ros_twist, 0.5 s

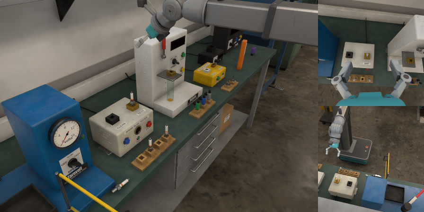R 123 -918 447, -1 -72 -69, -99 -10 12, 70. Camera 742 -359 732, -65 -51 -56, -62 79 0

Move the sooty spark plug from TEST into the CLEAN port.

twist: {linear: {x: 0.001, y: -0.047, z: 0.022}, angular: {x: -0.15, y: -0.19, z: -0.16}}
gripper: {position: 0.070}
